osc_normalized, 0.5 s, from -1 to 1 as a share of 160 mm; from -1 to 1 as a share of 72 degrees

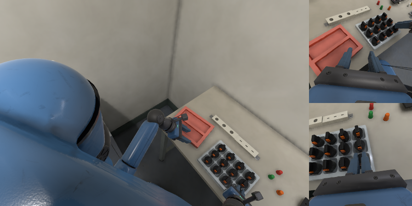R 388 -207 827, 69 -19 -70, -27 -96 -1, 12. L 436 109 898, 39 -62 -68, -85 -53 0, 49. Base. Camera 84 47 1603, 47 37 -80, 62 -78 0

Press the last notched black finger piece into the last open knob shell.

[-0.002, 0.000, -0.012, 0.000, 0.000, 0.000, 1.00, 0.000, 0.000, 0.000, 0.000, 0.000, 0.000, -0.05, 0.000, 0.000, 0.000]
